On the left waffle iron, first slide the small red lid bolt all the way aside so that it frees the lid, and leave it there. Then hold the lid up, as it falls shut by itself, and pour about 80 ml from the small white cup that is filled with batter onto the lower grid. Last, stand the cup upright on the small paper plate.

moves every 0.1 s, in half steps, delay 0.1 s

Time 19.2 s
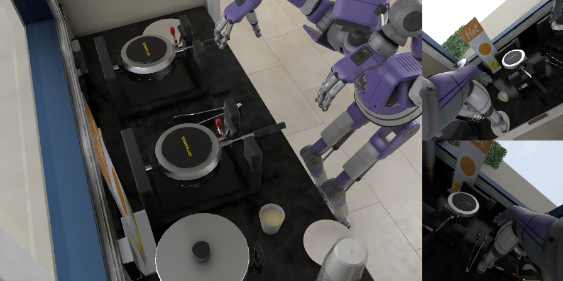C552 R509691493500600500406500466096t515488623i521606624m504606625r487607622e531679568 L568680424500600500594500535096t515512623i521394624m504394625r487393622e650675416

hold
R499504494t500506501i500494501m500494500r500494500 L497508495504498503500
R498508485499500503500t500511501i500489501m500488500r500488500 L492522486508494507500
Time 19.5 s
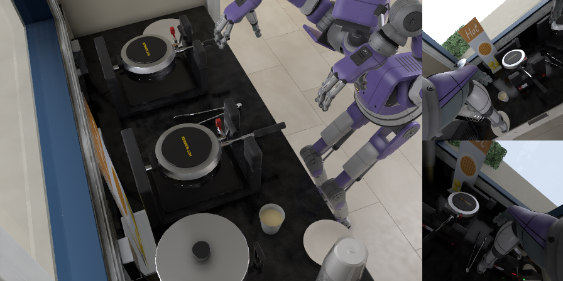C552 R509691493500600500406500466096t515490624i521604625m504605625r487605622e531679567 L568680424499600501594501535096t515512623i521394624m504394625r487393622e650676416

R496516472498500505500t500511501i500488501m500488500r500488500 L489540472514490513500
R494522460497500506500t500512500i500488500m500488500r500488500 L485558460521486518500
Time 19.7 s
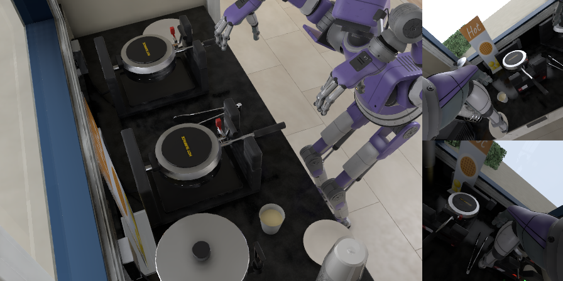C552 R509693490498600499406498466082t515498624i521594626m504595625r488595622e530680566 L566685421494600506592503539096t515512623i521394624m504394625r487393622e651680413

R493524454498500508500t500512500i500489500m500488500r500488500 L480566456525484520500
R494524453498500508500t500512500i500490500m500488500r500488500 L480568456525484520500
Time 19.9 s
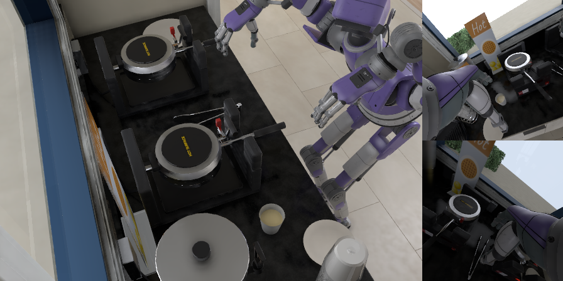C552 R508695485495600498406495466067t515506624i521587626m504588625r488588622e530680563 L564692417486598515589506545096t515512623i521394624m504394625r487393622e653690407

R495524457497500506500t500512500i500489500m500488500r500488500 L481566458525484520500
R495526457498500508500t500511500i500490500m500490500r500490500 L479566459525484520500
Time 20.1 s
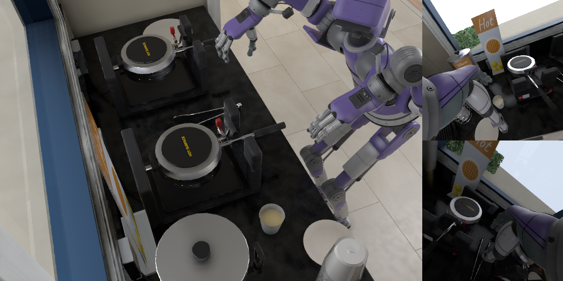C552 R507698480493600497406492466053t515513624i521580626m504580625r488580622e529681559 L562699412477595523586509551096t515512623i521394624m504394625r487393622e653701402

R494526456496500509500t500503500i500498500m500499500r500495500 L479568459525484520500
R493526454496500509500t501514498i500492499m500496499r500497500 L479570459525484520500
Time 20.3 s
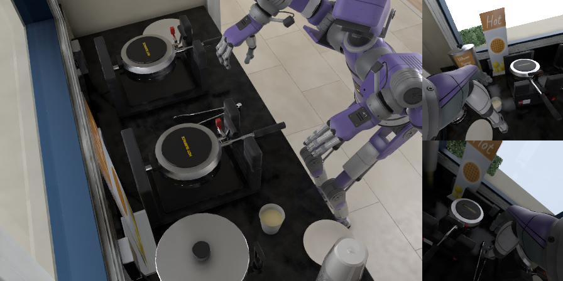C552 R507701475489599496407488466043t515518624i521576626m504576625r488575622e529682556 L559706408468590531582510557096t515512623i521394624m504394625r487393622e650716397

R494524456497500506500t500502500i500498500m500497500 L479566459522484520500
R492524456497500506500t500507499i500494499m500496499 L479568459522484520500
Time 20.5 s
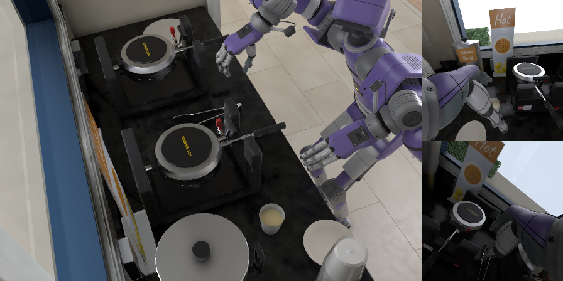C552 R506703470487599495407486466034t516524624i521572625m504574625r488574622e529683553 L556713404459584536577511563096t515512623i521394624m504394625r487393622e644733395

R494526456498500508500t499496500i500501500m500499500 L479572459524484519500e468630520
R495526455498500508500t500497500 L479572459526482518500e481614531
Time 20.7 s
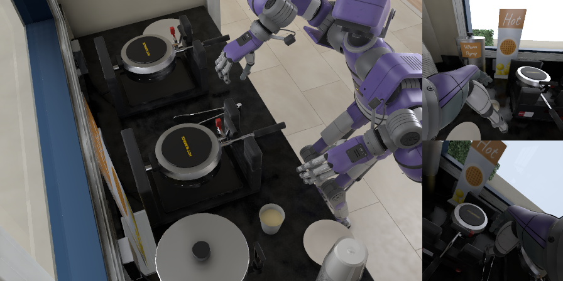C552 R505706465484599494407483466033t515524624i521571625m504573625r488574622e529684549 L554721399450576541572511568096t515512623i521394624m504394625r487393622e640748397

R494524456496500509500t500496501 L482570460524482519500
R494524456496500509500 L480570461525484520500
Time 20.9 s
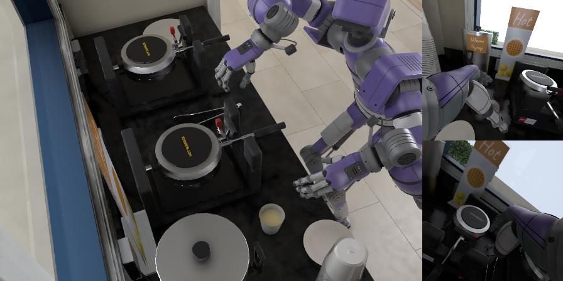C552 R504709460481598493408480466037t515521624i521573625m504573625r488574622e529685545 L551728395442568544567509574096t515512623i521394624m504394625r487393622e638760402

R494526456498500508500 L479570459525484520500
R494526456498500508500 L479570459524482519500
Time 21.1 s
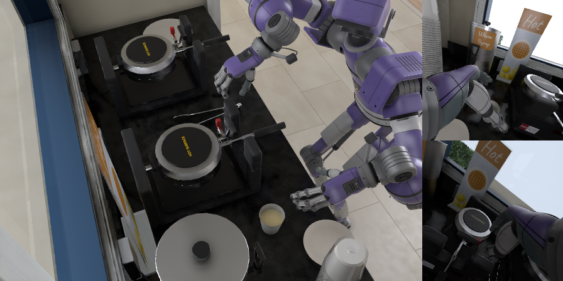C552 R503712455478597492409476467038t515520625i521573625m504573625r488574622e529686541 L549735390434559547562507578096t515512623i521394624m504394625r487393622e637770407

R495526457495500507500 L479574462524482519500
R493526458495500507500 L479580466522484520500
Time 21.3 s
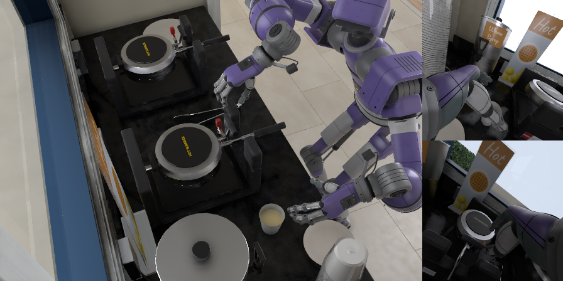C552 R503714450475596491409474467038t515520625i521573625m504573625r488574622e530687537 L546743386427549547556504583096t515512623i521394624m504394625r487393622e636778413

R495532462497500506500 L478590473519488517500
R496540468498500505500 L479598487513492511500
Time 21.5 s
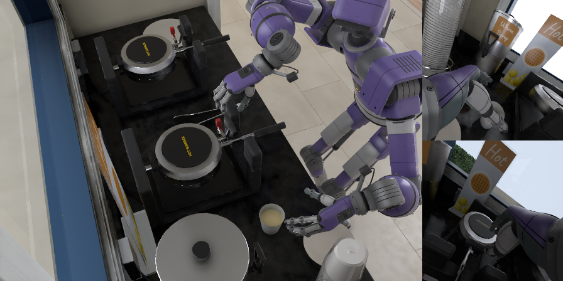C552 R502718446473596490410471467038t515520625i521573625m504573625r488574622e530689534 L544753383422541547552501586096t515512623i521394624m504394625r487393622e635785420

R496538481 L481584499
R499534494499500503500 L487566505503498501500
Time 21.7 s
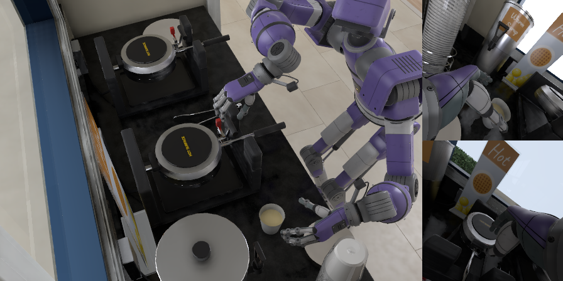C552 R502722443472595490410470468038t515520625i521573625m504573625r488574622e530691532 L542762383420538547551500586096t515512623i521394624m504394625r487393622e634789426

R500520500 L493540504500498500500
R500508500
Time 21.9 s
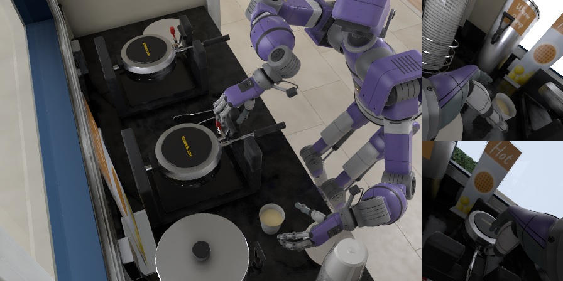C552 R502725443471595490411469468038t515520625i521573625m504573625r488574622e529692532 L541767383420537546550500587096t515512623i521394624m504394625r487393622e635791428

hold
hold
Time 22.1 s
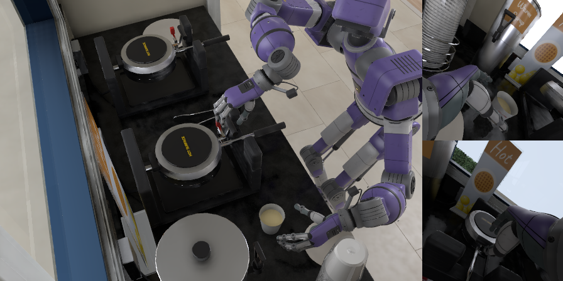C552 R502725443471595490411469468038t515520625i521573625m504573625r488574622e529692532 L541767383420538546550500587096t515512623i521394624m504394625r487393622e635791429

hold
hold
R499518503 L495502503t500497501i500503501m500503500r500503500
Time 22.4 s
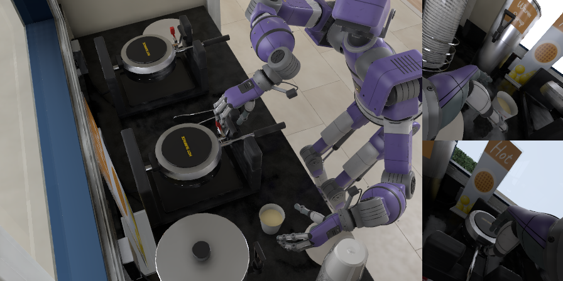C552 R502725443471595490411469468038t515520625i521573625m504573625r488574622e529692532 L541767383420538546550500587096t515512623i521394624m504394625r487393622e635791428

R499538503 L490506506t500496501i500505501m500505500r500505500
R497546504500498500500 L483510511t500495501m500505500r500505500
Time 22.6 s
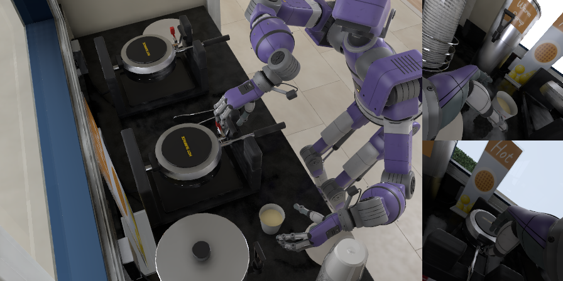C552 R502729443471595490411469468038t515520625i521573625m504573625r488574622e528694532 L540768384420538546550500587096t515510624i521398625m504397625r488396622e634791429

R499542503 L480512513t500495500i500505500m500505500r500505500
R501536502 L478512514t500494501i500503500m500501500
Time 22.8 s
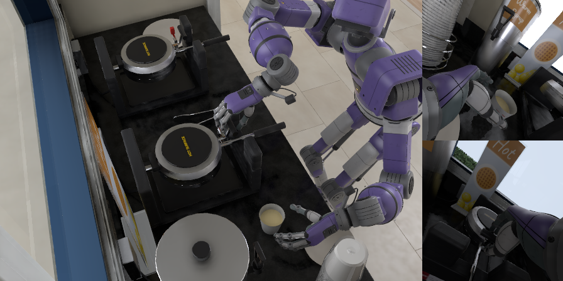C552 R501734444471595489411469467038t515520625i521573625m504573625r488574622e527696533 L537769385420538546550500587091t515506624i521401625m504400625r488399622e633792430

R500526500 L478514514t500485502i500508501m500504500
R498514505 L478514514t499500500i500499500m500502500
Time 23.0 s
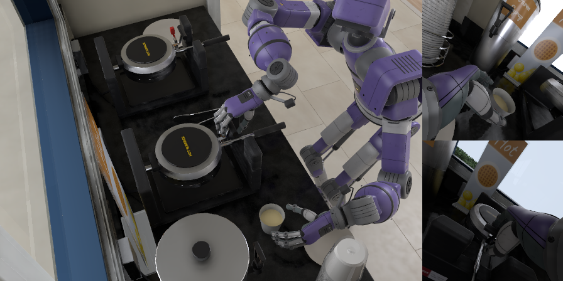C552 R501737444471595489411469467038t515520625i521573625m504573625r488574622e527697533 L535771387420538546550500587083t515500625i521404626m504401625r488401622e632793431

R495504512 L478514514t500504499i500498500
R494500515 L477514515
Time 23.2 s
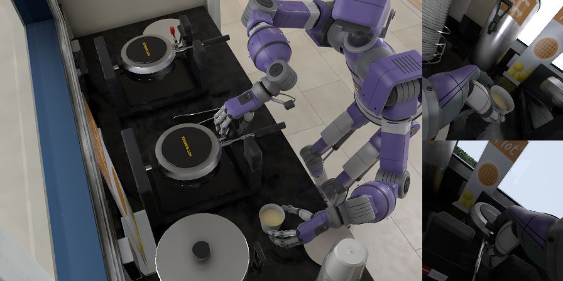C552 R501737445471595489411469467038t515520625i521573625m504573625r488574622e526698534 L533772388420538546550500587084t515502625i521403626m504402625r488401622e631793432

R494500515 L478512514
R494500515 L483510510
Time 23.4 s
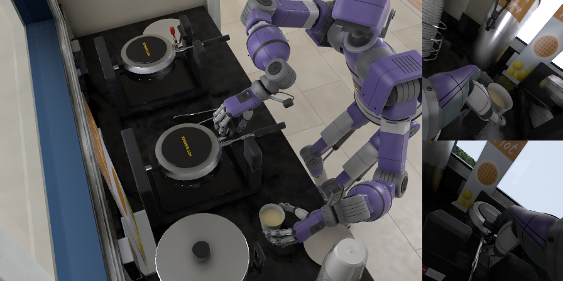C552 R500737446471595489411469467038t515520625i521573625m504573625r488574622e525698535 L530774390420538546550500587086t515504624i521402626m504402625r488401622e629794433

R495500512 L488508507
R496500509
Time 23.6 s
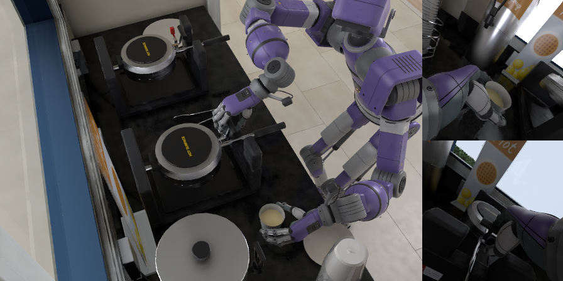C552 R500737448471595489411469467038t515520625i521573625m504573625r488574622e525697537 L529774390420538546550500587087t515504624i521402626m504402625r488401622e629794433

R497500506
R498500505 L500500500
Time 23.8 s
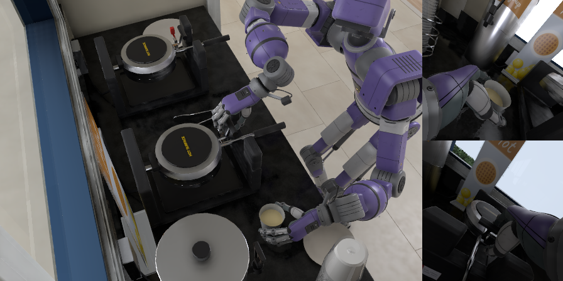C552 R499737448471595489411469467038t515520625i521573625m504573625r488573622e525697537 L528775391420538546550500587087t515504624i521402626m504402625r488401622e628794433

R499500503
Rr499501500
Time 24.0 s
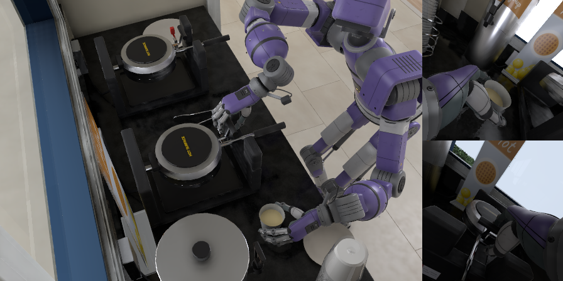C552 R500737449471595489411469467038t515520625i521573625m504573625r488574622e525697538 L528775391420538546550500587087t515504624i521402626m504402625r488401622e628794433

hold
Rt500504500i500498500m500498500r499497500 Lt500497500i500502500m500503500r500503500
R500496500t500506500i500496500m500496500r500495500 Lt500495500i500504500m500505500r500505500
R499492498t500506500i500496500m500496500r500495500 Lt500495500i500504500m500505500r500505500
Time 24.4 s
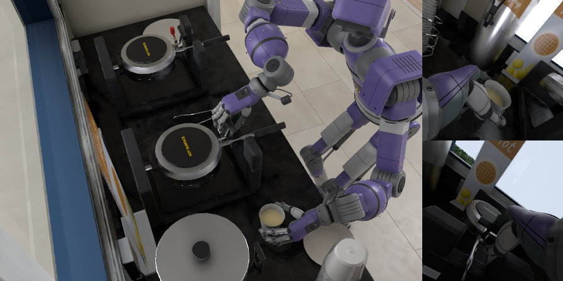C552 R499737448471595489411469467033t515524625i521571625m504571625r488572622e525697537 L528775391420538546550500587081t515501624i521404626m504405625r488404622e628794433

R497488499499500503500t500505500i500496500m500496500r500494500 Lt500495500i500504500m500505500r500505500
R493488499497500506500t500505500i500496500m500496500r500495500 Lt500495500i500504500m500505500r500505500
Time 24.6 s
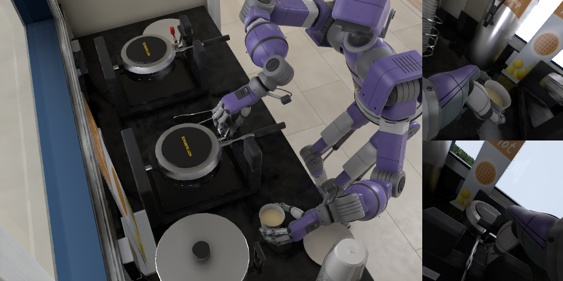C552 R499736448470595489411468467027t515527625i521568625m504568625r488568622e525697537 L528775391420538546550500587075t515498624i521407626m504408625r488407622e628794433

R493492499t500505500i500496500m500496500r500495500 Lt500495500m500505500r500505500
Rt500505500i500495500m500496500r500495500 Lt500495500i500504500m500505500r500505500
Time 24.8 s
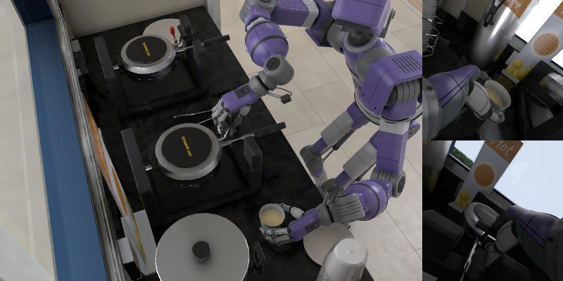C552 R498735448468594488412466467021t515530625i521566625m504566625r488565622e525697538 L528775391420538546550500587069t515495624i521409626m504412625r488411622e628794433

Rt500505500i500495500m500496500r500495500 Lt500495500i500504500m500505500r500505500
Rt500505500i500495500m500496500r500494500 Lt500496500m500505500r500505500
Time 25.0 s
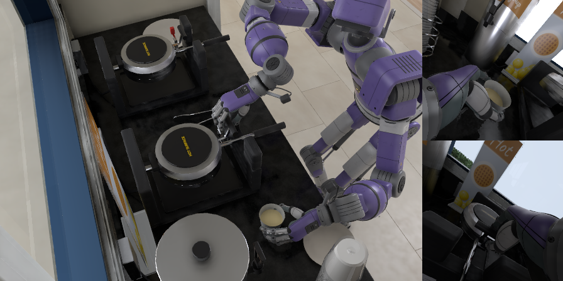C552 R498735448468594488412466467015t515533625i521562625m504563625r488562622e525697538 L528775391420538546550500587064t515492624i521412626m504415625r488414622e628794433

Rt500505500i500495500m500496500r499494500 Lt500501500i500504500m500505500r500505500
Rt500505500i500495500m500496500r499494500 Lm499500500r500505500
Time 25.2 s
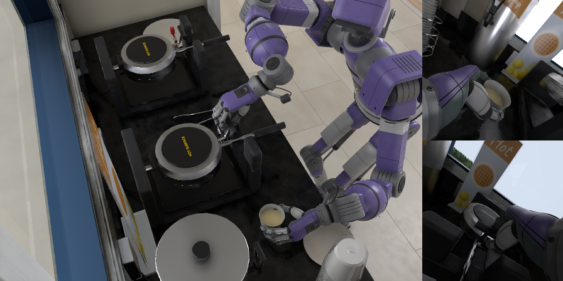C552 R498735448468594488412466467009t515536625i521559625m504561625r488558622e525697538 L528775391420538546550500587062t515492624i521414626m504416625r488417622e628794433

Rt500505500i500495500m500496500r500494499 Li500504500m500499500r500505500
Rt500505500i500495500m500496500r500494499 Li500504500r500505500
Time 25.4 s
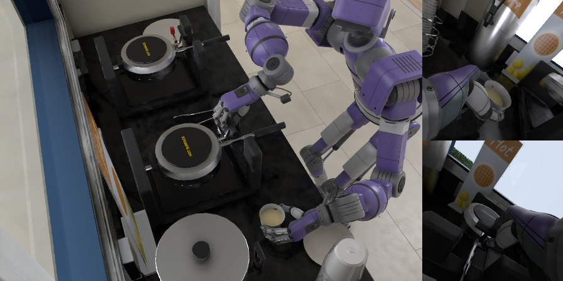C552 R498735448468594488412466467004t515538625i521556626m504558625r487555622e525697538 L528775391420538546550500587063t515494624i521415626m504416625r488420622e628794433

Rt500500499i500495500m500496500 Lt500497500i500501500m500501500r500501500
Ri500496500m500495500 Lt500491500i500501500m500503500
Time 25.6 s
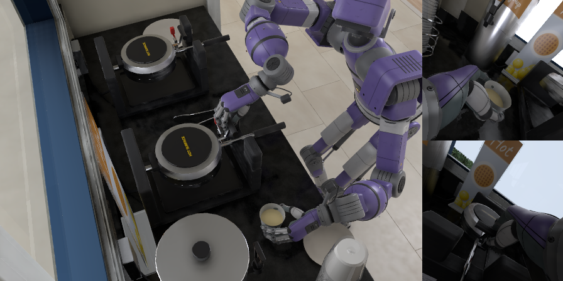C552 R498735448468594488412466467002t515539625i521554626m504556625r487552622e525697538 L529775391420538546550500587063t515494624i521417626m504416625r488421622e628794433

Rt500500499i500499499m500495500 Lt500486500i500503500m500504500
Rt500504499i500496499m500501500r500497500 Li500505500r500502500
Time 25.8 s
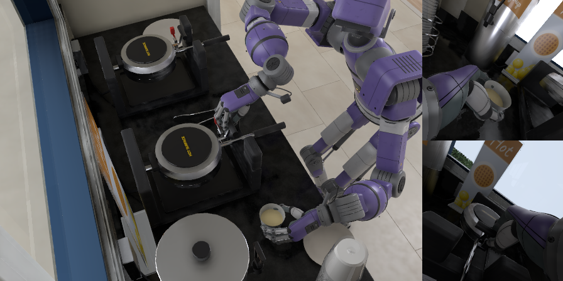C552 R498735448468594488412466467000t515538624i521554626m504552625r488551621e525697538 L528775391420538546550500587060t515491625i521416626m504417625r488420622e628794433

Rt500509498i500495498m500501499 Lt500488499i500507499m500505499
Rt501512497i499493498m500500499
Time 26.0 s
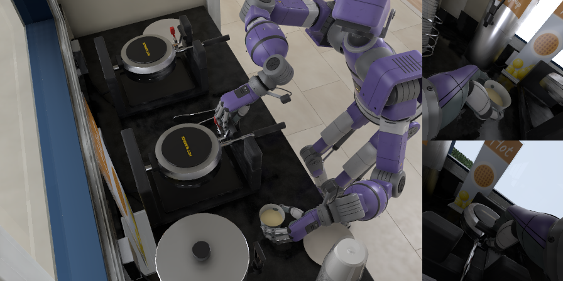C552 R498735448468594488412466467000t515540624i521553626m504554625r488548621e525697538 L528775391420538546550500587058t515490625i521417626m504417625r488420622e628794433

R498496501t501509497m500500499r500501501 L500498500
R494480501498498505500 L500486500r500503500
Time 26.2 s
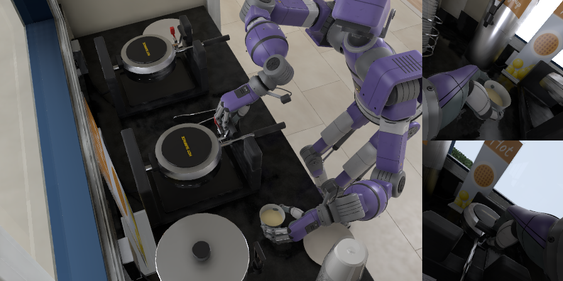C552 R498735448468594488412466467000t515541624i521554626m504553624r488548621e525697538 L528775391420538546550500587057t515490624i521418625m504418625r488421622e628794433

R488460500495494512500i499492497 L498472501
R477436497494490517500t500510497m500499500r500499500 L498456501e485492485
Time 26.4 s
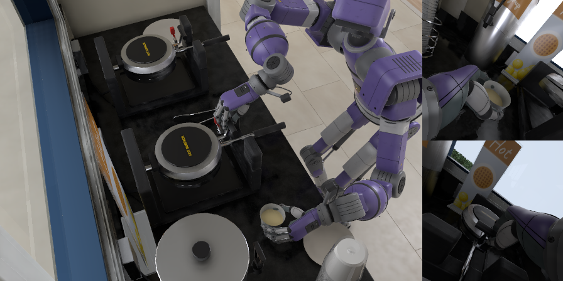C552 R497731448465592486414462466000t516541624i521553626m504553624r488549622e525695539 L528772390420538546550500587056t515490624i521418625m504419625r487421622e628794432

R467420493491488521500t500510497i500491497 L497444502
R458414491489486522500 L492428502
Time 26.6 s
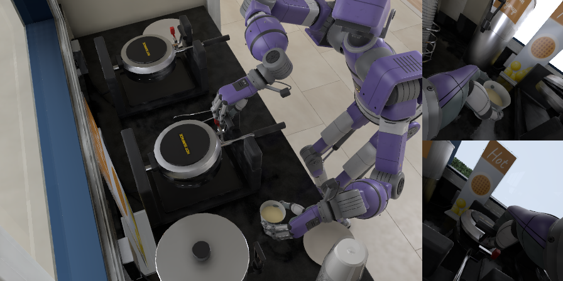C552 R493723447458589482419455464000t516541624i521553626m504553624r488548622e526693540 L528766391420538546550500587056t515490624i521418625m504419625r487422622e626792430

R454416487489486522500 L483416503
R447420484488486523500 L479412503
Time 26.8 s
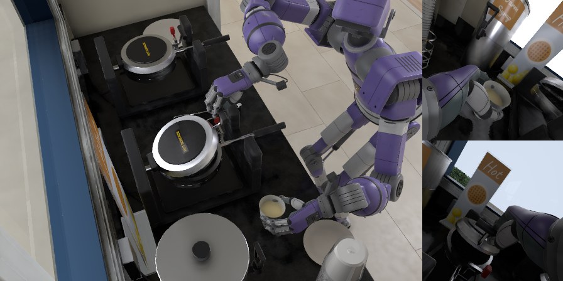C552 R488714445453585477424448461000t516542624i522554626m504552624r488548622e526691542 L526757391420538546550500587056t515490624i521418625m504419625r487422622e622789425

R444422481486486524500 L477414504
R441424480486484524500 L471418505
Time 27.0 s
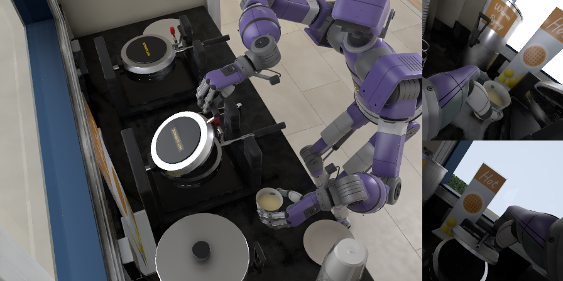C552 R482706442448580471430440461000t516542624i522553626m504552624r488548622e526691542 L524748391420538546550500587056t515490624i521418625m504419625r487422622e618785420

R437428478486484524500 L461420508497500499500
R432436476483484523500 L446434514
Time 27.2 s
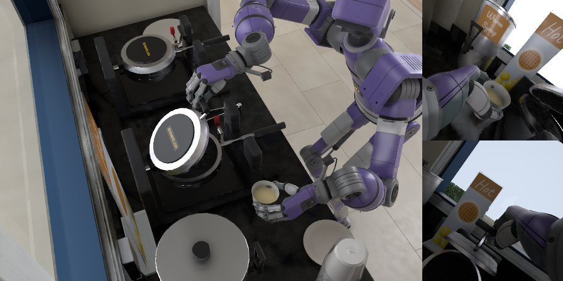C552 R474699440443574464438433460000t516541624i522554626m504552624r488548622e526692542 L519739392420538546550500587056t515490624i521418625m504419625r487422622e612779416

R428442474483484523500 L435448518
R426452475485486522500 L428458519
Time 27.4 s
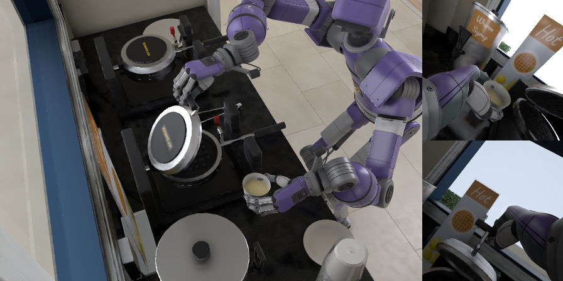C552 R466694436440568457445426461000t516541624i522553626m504552624r488548622e525694539 L512734394420539546550501587056t515490624i521418625m504419625r487422622e606775413

R424456474483486523500 L423458522
R432466476484486520500 L423464527497500499500
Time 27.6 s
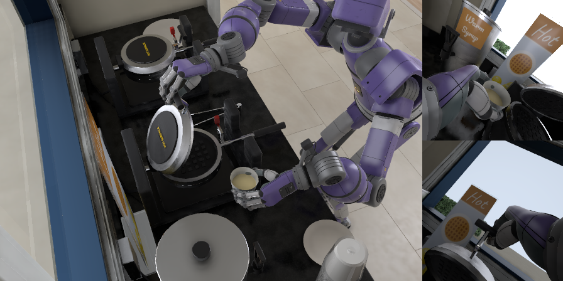C552 R457689433437560451453420463000t516541624i522553626m504552624r488548622e526697535 L503729396420539546550501587056t515490624i521418625m504419625r487422622e598770413

R443474479488488516500 L425470530
R457482485490492510500 L430482543493498499500
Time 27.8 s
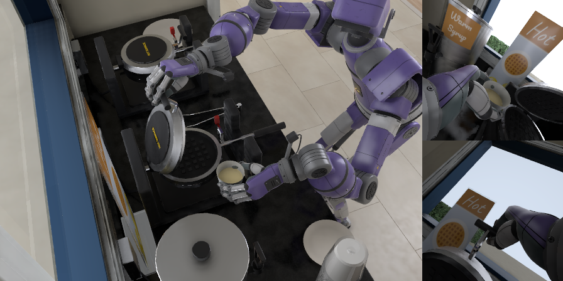C552 R451687430437555446459416464000t516541624i522552626m504552624r488548622e527700529 L495726399421540546550501586056t515490624i521418625m504419625r487422622e591766414

R470486491491494509500 L434494558489498497500
R486490496 L438504566487500498500
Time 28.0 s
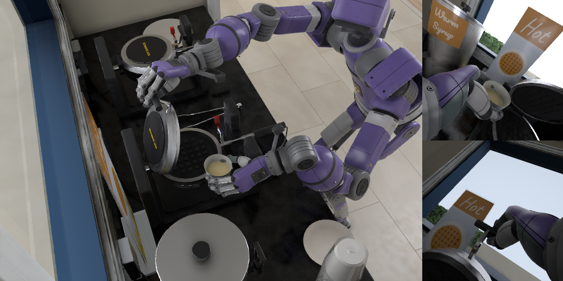C552 R447686429436551443462414466000t516541624i522552626m504552624r488548622e530702524 L487725404421543543550504587056t515490624i521418625m504419625r487422622e585764417

R496492500 L442508569485500497500r500503499
L445510570484500495500
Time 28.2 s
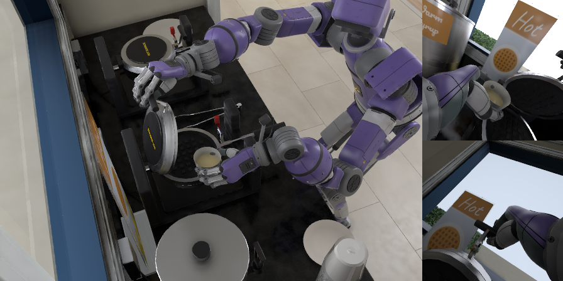C552 R446686428436550442463414466000t516540624i522552626m504552624r488548622e530702522 L481726412422546541550508586056t515490624i521418625m504419625r487422622e581764420

L451508564480500493500
L467504544473500492500
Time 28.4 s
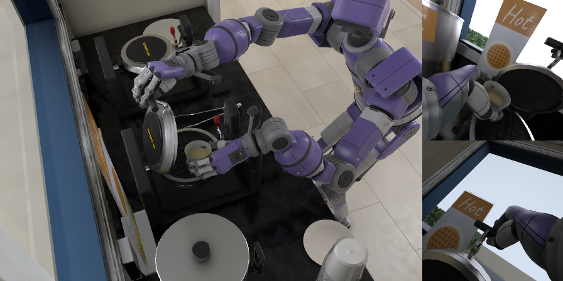C552 R446686428436550442463413466000t516540624i522551626m504552624r488548622e531702521 L475727418423551538550513585056t515490624i521418625m504419625r487422621e576762424

L486498519470500491500
L497494506467500491500
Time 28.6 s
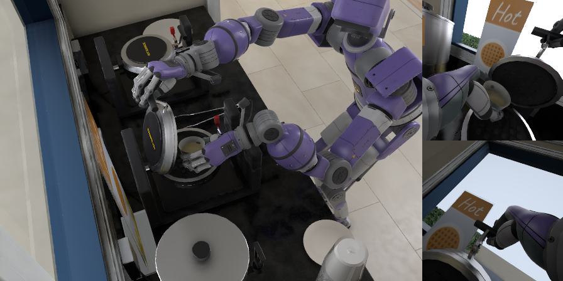C552 R446686428436550442463413466000t516540624i522551626m504552624r488548622e531702521 L473728421425558531551521583056t515490624i521418625m504419625r487422621e574760424

L502494503469500490500
L502494503476500493500
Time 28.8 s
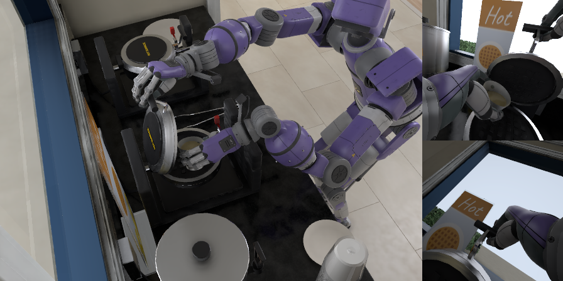C552 R446686428436550442463413467000t516540624i522551626m504552624r488548622e531702521 L473728420427564524552529581056t515490624i521418625m504419625r487422621e574758423

L501496502481500495500
hold
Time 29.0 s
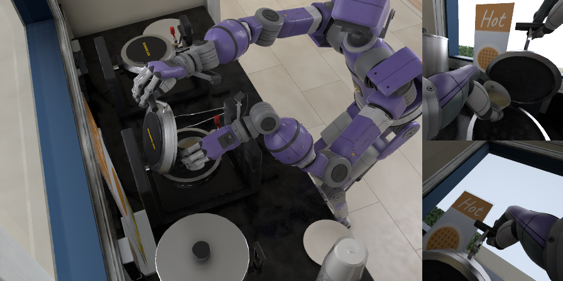C552 R446686428436550442463413467000t516540624i522551626m504552624r488548622e531702521 L473727420429568519552534578056t515490624i521418625m504419625r487422621e574757423

Lt500487499i500507500m500505500r500501500
hold
